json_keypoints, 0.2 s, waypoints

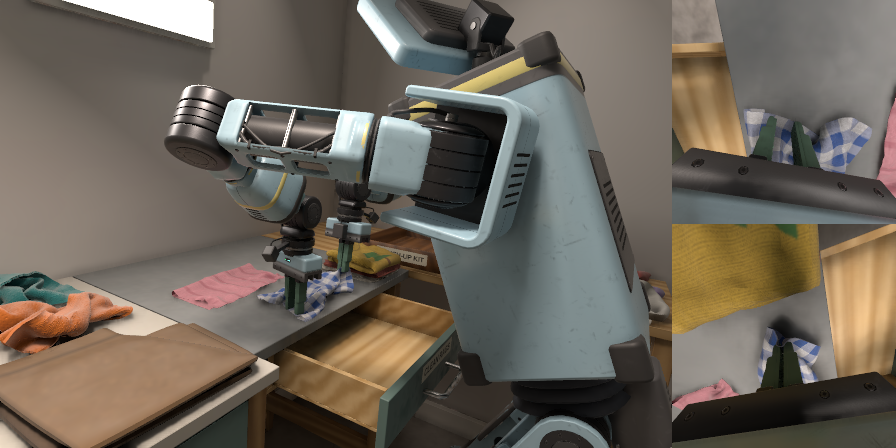R 428 -110 870, -1 11 -99, -100 5 1, 2. L 401 112 834, 0 0 -100, 98 -22 0, 22. Base. Camera -157 792 1192, 55 -81 -19, -82 -57 7
{"right": {"points": [428.8, -122.7, 988.9, 438.8, -110.2, 869.4, 416.5, -109.1, 869.8]}, "left": {"points": [400.7, 112.0, 953.9, 421.2, 107.3, 833.9, 380.3, 116.4, 833.9]}, "base": [0.0, 0.0, 0.000]}

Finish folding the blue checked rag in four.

{"right": {"points": [429.1, -122.5, 989.3, 439.5, -110.0, 869.9, 416.3, -108.9, 870.2]}, "left": {"points": [395.4, 123.1, 951.9, 416.2, 119.4, 831.9, 374.8, 126.6, 831.9]}, "base": [-0.3, 0.0, 0.000]}
